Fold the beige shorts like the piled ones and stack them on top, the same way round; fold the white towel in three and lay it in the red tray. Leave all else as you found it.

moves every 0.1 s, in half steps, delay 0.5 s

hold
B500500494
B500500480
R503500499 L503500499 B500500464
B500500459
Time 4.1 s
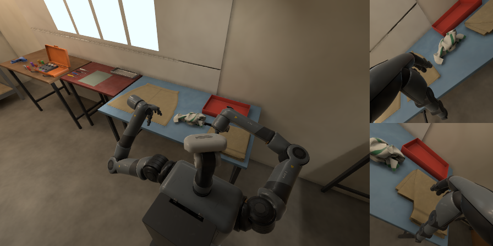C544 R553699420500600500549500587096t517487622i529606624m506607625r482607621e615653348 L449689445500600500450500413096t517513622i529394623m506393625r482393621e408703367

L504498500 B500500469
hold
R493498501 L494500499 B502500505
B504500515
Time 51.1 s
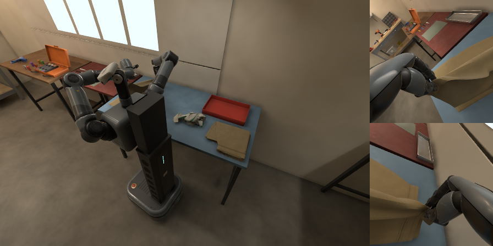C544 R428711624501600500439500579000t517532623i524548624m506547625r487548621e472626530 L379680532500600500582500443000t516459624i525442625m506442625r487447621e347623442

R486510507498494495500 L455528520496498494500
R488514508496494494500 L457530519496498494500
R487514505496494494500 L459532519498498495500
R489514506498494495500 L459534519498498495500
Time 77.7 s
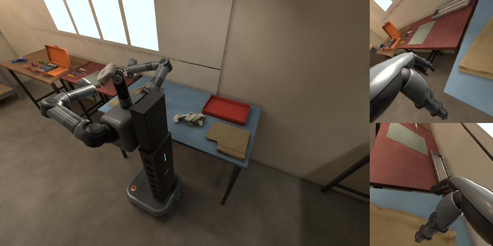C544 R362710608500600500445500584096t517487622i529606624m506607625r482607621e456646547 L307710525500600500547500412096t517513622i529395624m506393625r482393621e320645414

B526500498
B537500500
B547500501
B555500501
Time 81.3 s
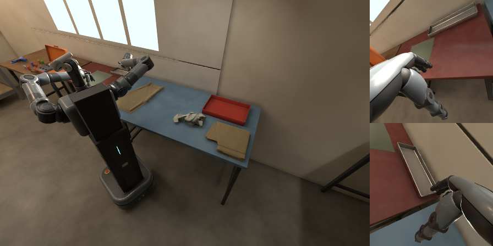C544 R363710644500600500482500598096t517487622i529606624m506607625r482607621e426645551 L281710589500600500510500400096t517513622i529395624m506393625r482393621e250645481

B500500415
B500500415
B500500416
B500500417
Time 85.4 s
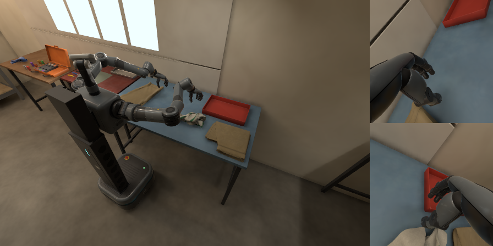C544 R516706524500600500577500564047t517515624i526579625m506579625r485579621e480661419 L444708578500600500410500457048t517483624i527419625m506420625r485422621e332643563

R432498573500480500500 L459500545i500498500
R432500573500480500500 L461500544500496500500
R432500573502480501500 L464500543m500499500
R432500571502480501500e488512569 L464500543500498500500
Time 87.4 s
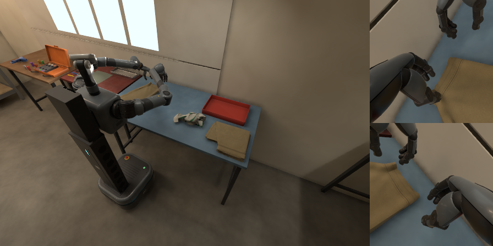C544 R442715604500600499511501599040t517518624i526574625m506574625r485575621e460681493 L405717625500600500414500449039t517481624i526425624m506425625r485425621e309651566

hold
hold
R500508500 L503506499
R498516499 L503516499
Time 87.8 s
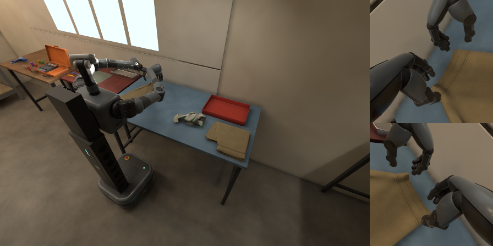C544 R432722616500600499498501600040t517518624i526574625m506574625r485575621e447681504 L402722631500600500415500448039t517481624i526425624m506425625r485425621e310655567

R500526496e507506494 L503526499e506504501
R500530496501500503500 L501530498500498500500
R500532496 L503532499
R499534493 L503534497503500499500
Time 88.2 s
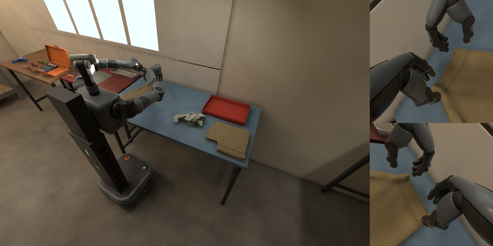C544 R431722617500600500498500600040t517518624i526574625m506574625r485575621e446681504 L402722631500600500415500448039t517481624i526425624m506425625r485425621e310655567

R499534493 L503534497
R500532496503498499500 L503534497
R500526496 L503526499
R502518496502500501500 L502518501
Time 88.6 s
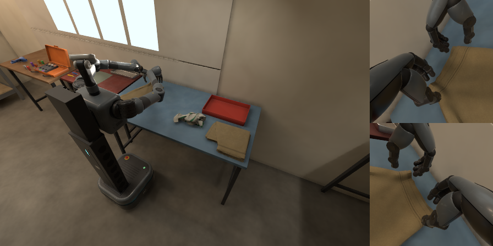C544 R431727616500600501498499600040t517518624i526574625m506574625r485575621e447683503 L403727631500600500415500448039t517481624i526425624m506425625r485425621e312657567

R501508498 L501510498
hold
hold
R501500498
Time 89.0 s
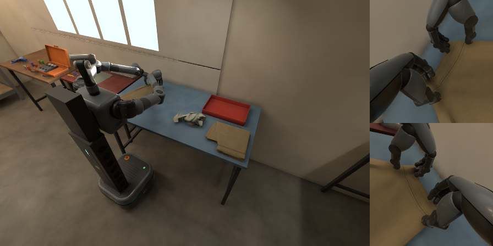C544 R431735615500600501497499600040t517518624i526574625m506574625r485575621e448687501 L403735631501600501415501448039t517481624i526425624m506425625r485425621e313660568

hold
hold
R500504500 L500502500
R500506500 L500506500
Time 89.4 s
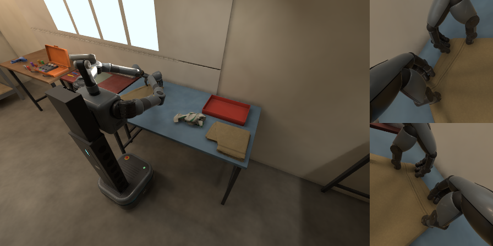C544 R431737614499600502497498600040t517518624i526574625m506574625r485575621e448688501 L404737630501600501415501448039t517481624i526425624m506425625r485425621e313661568

R500508500 L502508501
R500508500 L500508500
R500508500 L501508498
R500506500 L500508500
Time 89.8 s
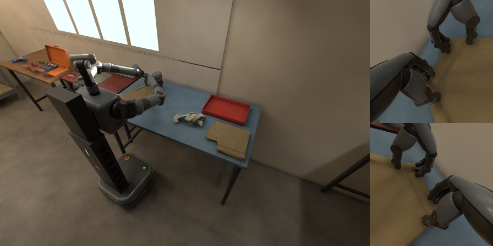C544 R431737614499600502497498600040t517518624i526574625m506574625r485575621e448688501 L404737630501600501415501448039t517481624i526425624m506425625r485425621e313661568

R500508500 L500508500
R499510502m500501500
Lt500501499
R500508500 L500510500
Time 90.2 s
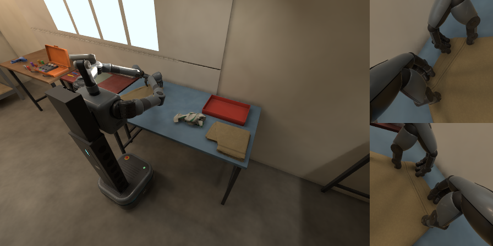C544 R431739614499600502497498600040t517518624i526575625m506574625r485575621e448689501 L404739631501600501415501448039t517481624i526425624m506425624r485425621e314662568

R500510500t500501499 Li500500501
L498510499
Ri500501499
Lt500500501m500499501
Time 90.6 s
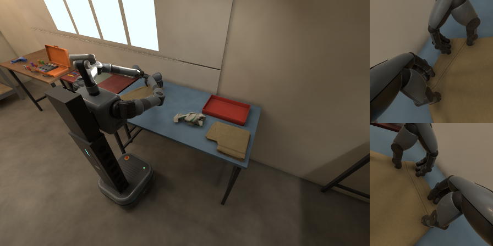C544 R431739614499600503497497600040t517518624i526574625m506574624r485575621e447689501 L404739630501600502415502448039t517481624i526425624m506426624r485425621e314662568

hold
R499508502
Rt500503500r500495500
Rt501508499i500497500m500498500 L497512501t500497500i500505500m500502500r500502500
Rt502517497i499492499m500496499 Lt500494500i499507500m500505500r500505500
R500510500t503527493i499486498m500492498r500498500 Lm500505500
Rt502526492i499485497m500491498r500497500 Lt500495500i499508499m500505500r500504500
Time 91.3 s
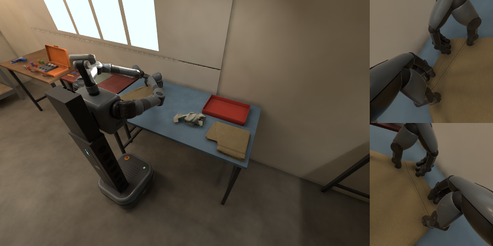C544 R431740614500600503497497600040t517518623i526575624m506574624r485575621e447690501 L404739630502600502415502448039t517481624i526426625m506426625r485425621e314663568

Ri499486497m500492499r500496500 Lt500495500i499509499m500505500r500504500
Rt501509497i499489497m500493499r500495500 L496510500t500495500m500505500r500504500
R504508500t500505499i499491498m500493499r501494500 Lt500494499i499507499m500505500r500504500
Rt500505499i499493498m500494499r501494500 L495512502t500494499i500501499m500505500r500504500
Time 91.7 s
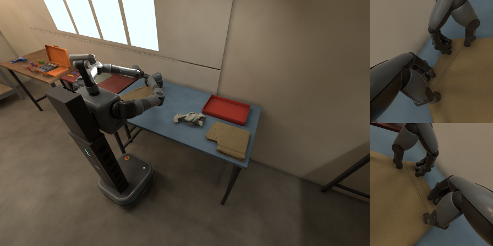C544 R431740614499600503497497600027t518528622i526572624m506572623r485571621e447690501 L404739631502600502415502448034t517479624i526429625m506428625r485428621e314663568

R502510501t500506499i499493499m500494500r500495500 Lt500494500m500505500r500504500
Rt501507498m500495500r500496500 Lm500505500r500504500
Rt501508497i499492498m500495500r500496500 Lt500495500m500506500r500504500
Rt501510496i499491497m500494499r500496499 Lt500493499i500499500m500506499r500504500
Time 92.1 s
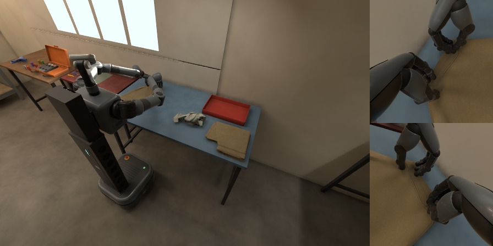C544 R431740614499600503497497600000t519548616i525558621m506563622r486566621e447690501 L404739630502600502415502448024t516474624i525434625m506434625r486432621e314663568

Ri499490497r500496499 Lt500493499m500506499r500504500
R503510497t502511495i499489496m500494498 L495512502t500493499m500501499r500505500
Rm500493498r500497500 L494512499r500505500
R504512495t502511495i499488496r500497500 L494512499t500494500r500505500
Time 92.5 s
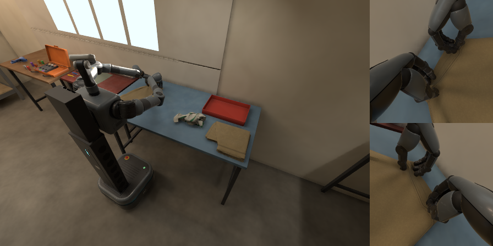C544 R431740615499600503497497600000t519549617i524557622m506559622r486561621e447690501 L404739630502600502415502448018t516470624i525434625m506438625r486437621e314663568

R504512495 Lt500494500r500505500
R505512493t502512495 L494512499t500494500m500501500r500505500
Ri499487495m500493498r500498500 L494512499t500492499r501506500
R507512494t503513494m500492497r500498500 L494512499t502487496i499507499m500504499r500496500
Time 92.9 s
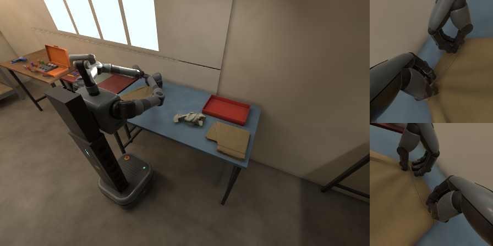C544 R431740614500600503497497600000t518550617i524557623m506558623r487557621e447690501 L404739630502600502415502448013t516466624i525433625m506440625r486442621e314663568

R507512494r500497500 L494512499t503476490i499513497m500508497
R507514494t503514493i499486494 L493512501t504470485i498519495m500511496
R507514494m500492497 L493512501i499516495
R507512494 Lt503478488
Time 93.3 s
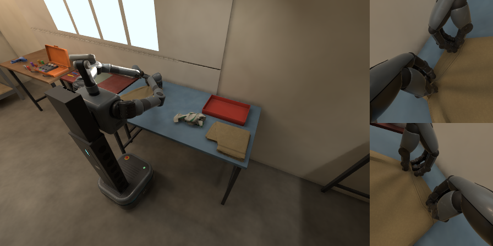C544 R431740614499600503496497600000t517550618i524557624m506557623r487555621e448690500 L403739630502600502415502448011t516463625i525431625m506439625r487447621e313662568

L492512503
L492512503
hold
Lr500501500
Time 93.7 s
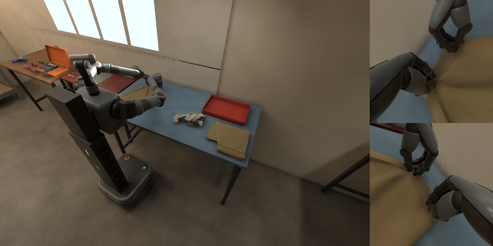C544 R430740613499600504496496600000t517550618i524556624m506557624r487554622e449690499 L403739629502600502415502448000t517452621i525436624m506439625r487443621e312662568

R505512498 L490512502499498502500
hold
hold
hold
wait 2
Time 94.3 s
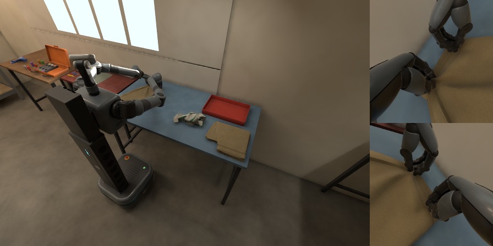C544 R430740613499600503496497600000t517550618i524556624m506557624r487553621e449690499 L403739629502600502415503448000t518451621i525436624m506439625r487443621e312662568

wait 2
R507508499t503509496i499489496m500494498r500502500 L493510506
R507500499t501491503i500503500m500506500r499508500 L493506506
R507492499496502498500t499469506i502516501m500519501r498520501 L492500503498500504500
R507482503498504499500t499468505i502522501r498523500 L492494503
R505478509501506498500t500470503i502522501m500522500r498517500 L496490500
R506480511503508499500i501513500m500511500r499509499 L498486499499500502500
R508484517502510501500i500505500m500505500r499506499 L500486500
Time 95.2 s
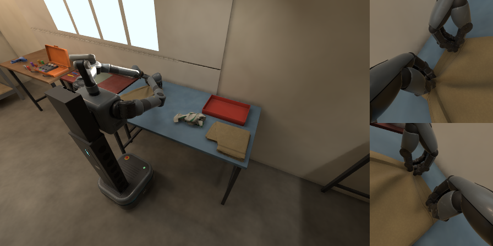C544 R430739613499600503497497600000t517550619i524556624m506557624r487554621e449690499 L403739629502600502415503447000t517451621i525436624m506439625r487443621e312662568

R512488518502510501500 L503488499
R508492517 L501492498
R505494513501504498500 L501494498
hold
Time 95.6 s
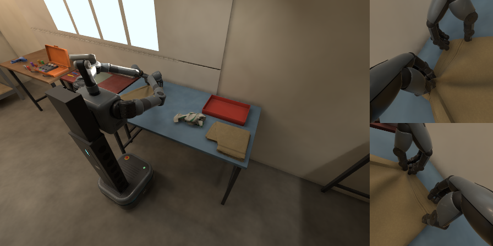C544 R432736614500600502500498600045t517517624i526579625m506579625r485577622e449689500 L402737629501600501415501447000t517451621i525437624m506439625r487443621e311661568

hold
hold
hold
R500500500
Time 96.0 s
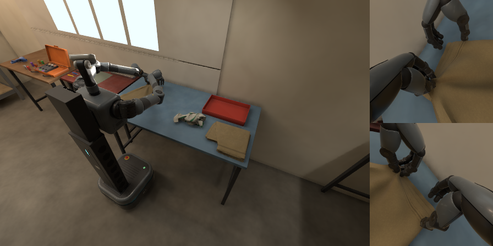C544 R434733618500600503506497600052t517512624i527581625m506581625r484581621e446687502 L402735629500600501415500447000t517451621i525437624m506439625r487443621e311660568

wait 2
R500498500502498501500 L501498498499500497500t503480489r500499500
R499498502504494502500 L501494498501498494500t502492496i500505498m500503498r499494500
R499498502 L502488501502496496500t500517502i501492500m500490500r499488500
R499496502500496500500 L502484505503494499500t500530503i502483501m500485500r498478500
R499496502 L504486511501492498500t500531503i502481501m500485500
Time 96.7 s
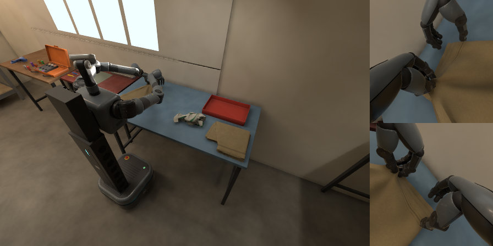C544 R434733618501600503507496600052t517512624i527581625m506581625r484581621e445686503 L402735629500600501415500448000t517451621i525437624m506439625r487443621e311660568

R498496504500498500500 L505490513501492498500t499526501i501488501m500486500r499487499
R500498504500496500500 L507496514501492498500t499513500m500492500
R500498504 L509500515500492500500m500496500
L508504512500494500500t500501500
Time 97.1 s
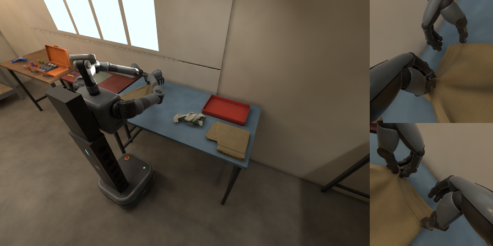C544 R434733618500600505504495600052t517512624i527581625m506581625r484581621e446687503 L402733629503600501416503446000t518453621i525436624m506438625r486438621e310659567

L505502509
R502500501
L502500501
hold
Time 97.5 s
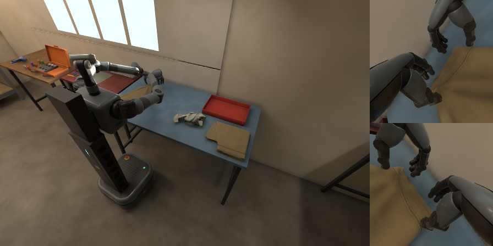C544 R434732619500600505501495600052t517512624i527581625m506581625r484581621e445686503 L404731632504600502419504441051t517486624i527419625m506420625r484419621e311659568

R501500498
hold
hold
R500500504500498500500 L504502502502502501500
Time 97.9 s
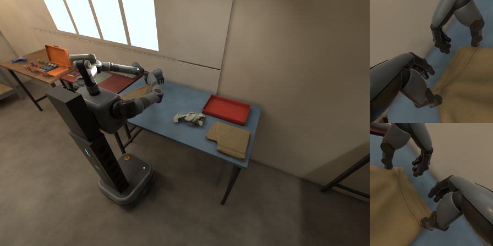C544 R434732620500600505501495600052t517512624i527581625m506581625r484581621e444685504 L405732634504600502421504439052t517487624i527419625m506419625r484419621e313660568

R500504511500494500500 L508504506502504501500
R497508516499492502500 L513508510500508500500
R497514518497490501500 L514512513500512500500
R498518514500492500500 L512520507500510500500e524512500
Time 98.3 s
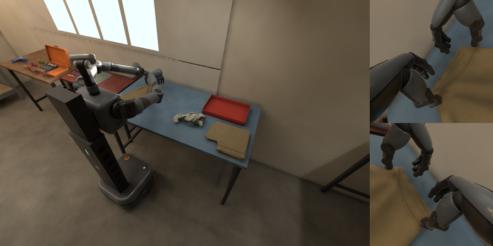C544 R434732620500600505501495600052t517512624i527581625m506581625r484581621e444686504 L405732634504600502421504439052t517487624i527419625m506419625r484419621e313660568

R499520508501494498500 L508520506502506501500
R499518502 L506518502502504501500
R500512500500498500500 L503514499
R500508500
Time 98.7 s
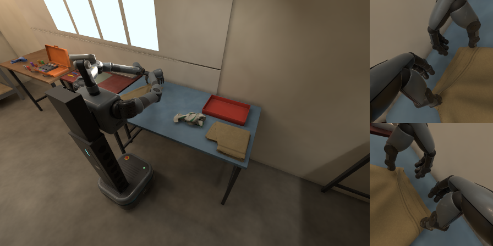C544 R434733622499600504497496600052t517512624i527581625m506581625r484581621e441684506 L407733635504600503419504442052t517487624i527419625m506419625r484419621e316662568

hold
L500500500
hold
hold
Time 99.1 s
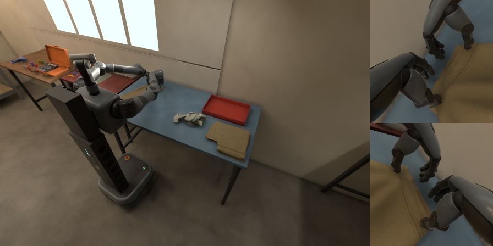C544 R433737624500600504492496600053t517512624i527581625m506581625r484581621e434683509 L409737636503600503415504447052t517487624i527419625m506419625r484419621e320665568

R500502500t500501499 L500504500t500500499
R499506502 L500506500
R499508502 L500506500
R497506501 L500506500
R499508502t500501500 L499508502
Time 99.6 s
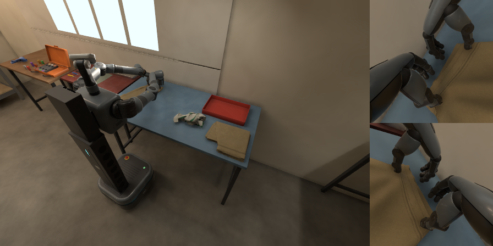C544 R433738624499600504492496600053t517512624i527581625m506581625r484581621e434684509 L409738637503600503415504447052t517487624i527419625m506419625r484419621e321665568

R500508500t500501500
R499508502 L500508500
R501510503
Rt500501501 L499510502t500501501
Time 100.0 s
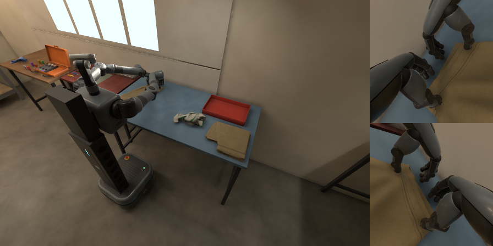C544 R433739624499600504492496600053t517512623i527581625m506581625r484581621e432683509 L409738637503600503415504447052t517487623i527419625m506419625r484419621e321666568

Lt501501501
R502510501t501502501
hold
hold
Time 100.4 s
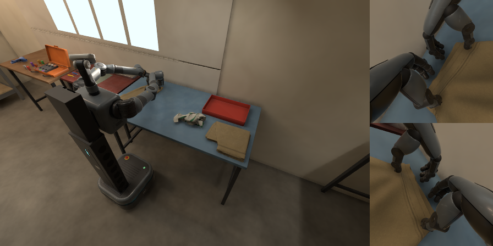C544 R433739624499600504492496600053t516512623i527581625m506581625r484581621e432683510 L409739636503600503415504447052t517487623i527419625m506419625r484419621e321666568

hold
R501512503
R501512503498500499500t502501500 L499512502497500501500
R501512503496500500500 L499514502497500503500
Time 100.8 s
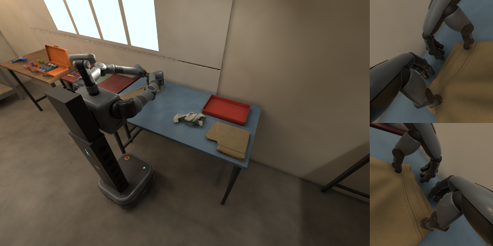C544 R433739624499600504492496600052t516513624i527581625m506581625r484581621e431683510 L409739636503600503415504447052t517487624i527419625m506419625r484419621e321666568

R501512503496500500500t502500500 L499514502497500503500
R501512503 L502512501498500504500
R501512503498500499500 L499512502498500504500
R501510503 L499512502497500503500
Rt501499500
R501510503 L500512500t501502501
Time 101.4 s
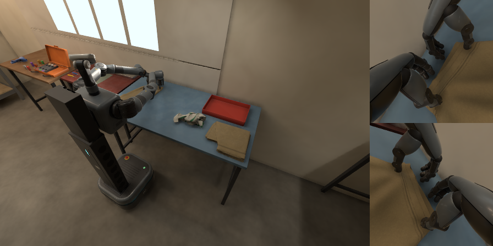C544 R433739624500600502492498600051t517513624i527581625m506581625r484581621e428682511 L409739636502600502415503447052t517487624i527419625m506419625r484419621e322667568

R501510503t501499500 L498510499
hold
Rt501498501 Lt501502500
R502510501 L499512502500500500500
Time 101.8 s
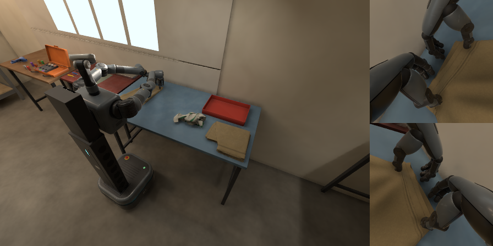C544 R433740624500600500492500600051t517514624i527581625m506581625r484581621e423679512 L409739637499600500415499447052t517487624i527419625m506419625r484419621e324667568

L501512503499500502500
Lt500503500
Rt500497500 L500512500497500501500
Lt500502500
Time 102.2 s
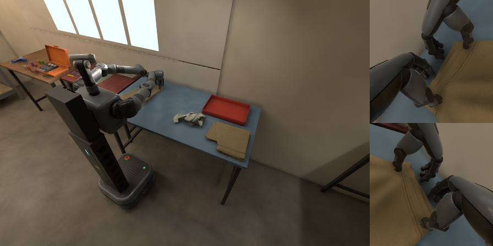C544 R433740624500600500492500600051t517513623i527581625m506581625r484581621e423679513 L409739636499600500415499447052t517487624i527419625m506419625r484419621e324667568

Rt500496500 L497512501500500500500
Lt501502500
Lt501502500
Rt500499500i500498500m500498500r500498500 Lt500501500i500501500m500502500r500502500
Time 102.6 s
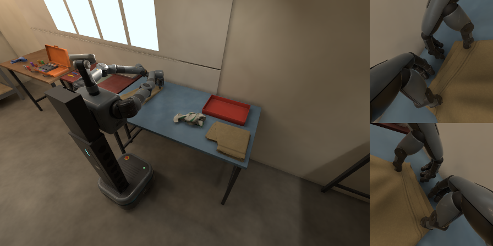C544 R433740623500600500492500600051t517514624i527581625m506581625r484581621e423679513 L409739636498600499415498447053t517488624i527419625m506419625r484419621e325667567

R501512498499500502500t500504500i500495500m500495500r500495500 Lt500496500i500505500m500505500r500505500
R502512494497500501500m500495500 L496512498499500502500m500505500
R503510493496500500500t500504500i500495500m500494500r500495500 L496512498498500504500t500495500i500505500m500505500r500505500
R502510494t500504500i499494500m500494500r500495500 L496510500497500503500t500496500i499506500m500505500r500505500
R502510494498500499500t500503500m500494500r500495500 L496510500t500496500i499506500m500505500
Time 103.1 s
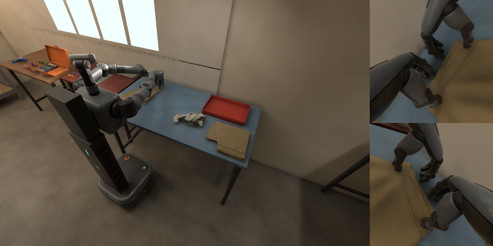C544 R433740623500600500492500600052t517513624i527581625m506581625r484581621e423679513 L409739636497600499415497447052t517488624i527419625m506419625r484419621e325667567

R503510493496500500500t500503500i499494500m500494500r500495500 L496510498t500496500i499507500m500505500r500504500
R503512493t500503500i499494500m500494500r500495500 L494510498499500502500t500496500i499507500m500505500r500504500
R502510494t500502501i499494500m500494500r500496500 L494510499t500495500i499507499m500505500r500504500
R502510494498502499500t500503501i499493500m500494500r500496500 L494510498t500496500i499508499m500505500r500504500
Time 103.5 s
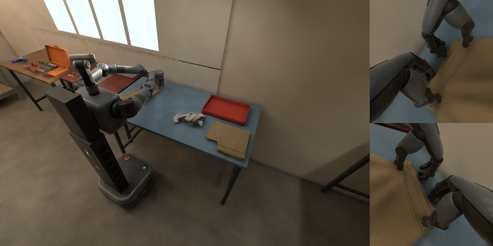C544 R433740622500600497491503600040t516518623i526576625m506575625r485576621e425680512 L408739636495600498415495447043t517484624i526424625m506425625r485424621e326667567

Rt500503500i499493499m500494499r500496500 L494510498499500502500t500496500i499507499m500505500r500504500
R502510496498500499500t500504500i499493499m500494499r500496500 L494510499t500495500m500506500r500504500
R502512494t500504500i499493500m500494500r500496500 L494508499t501496500i500505500m500506500r500504500
R502510494497500501500m500495500r500496500 L492508499t501495500i500505500m500506500r500504500
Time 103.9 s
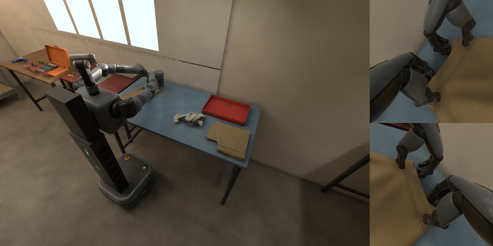C544 R433740621500600496491504600029t516523623i526569625m506567625r485570621e429682511 L407739635494600497415494447033t517480624i525431625m506431625r485429621e325667567

R504510495t501504500i499493500m500495500r500496500 L492510499499500502500t500495500i499506500m500506500r500504500
R504512495t501505500i499491499m500494500r500496500 L492510499t500495500i499507499m500506499r500504500
R502512494498500499500t500505500i500495499m500494500r500496500 L490510498t500495500i500503499m500507499r500504500
R505512493496500498500t500506500m500493499r500495500 L489510500497500501500t500494500m500507499r500504500
